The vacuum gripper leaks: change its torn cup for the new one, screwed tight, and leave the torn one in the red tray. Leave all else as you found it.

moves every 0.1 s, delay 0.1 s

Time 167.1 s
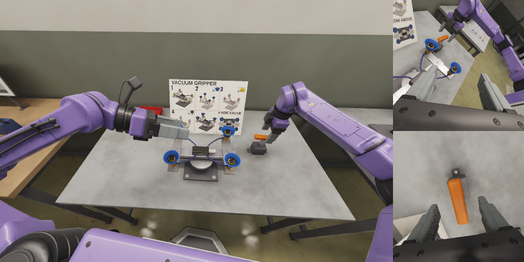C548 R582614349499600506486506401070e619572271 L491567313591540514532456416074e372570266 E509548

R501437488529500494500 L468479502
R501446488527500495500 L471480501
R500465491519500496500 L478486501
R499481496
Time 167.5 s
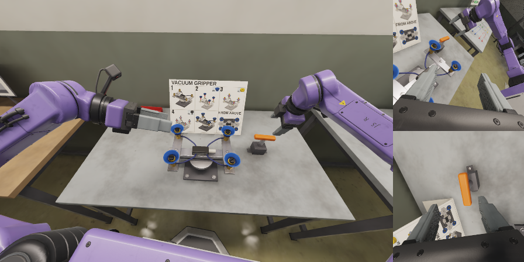C548 R583595346505594535488535407070e625568262 L481560313591540514532456416074e370571259 E509548

hold
hold
hold
hold
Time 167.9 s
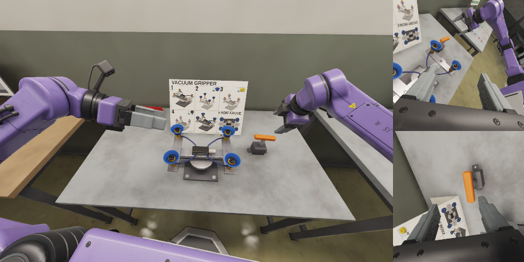C548 R582592345506591540488541409070e627567258 L479559313591540514532456416074e369571257 E509548

R500500499
hold
hold
hold
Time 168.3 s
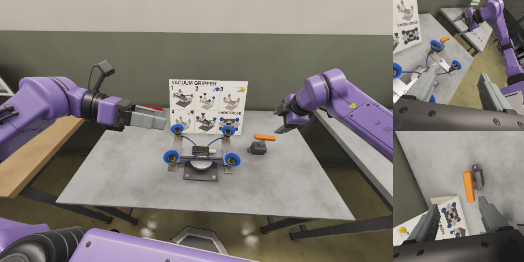C548 R582592345506591540488541409070e627567258 L479559313591540514532456416074e369571258 E509548

hold
hold
hold
hold
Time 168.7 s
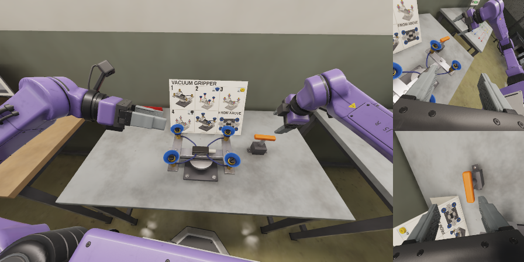C548 R582592345506591540488541409070e627567258 L479559313591540514532456416074e369571258 E509548

done
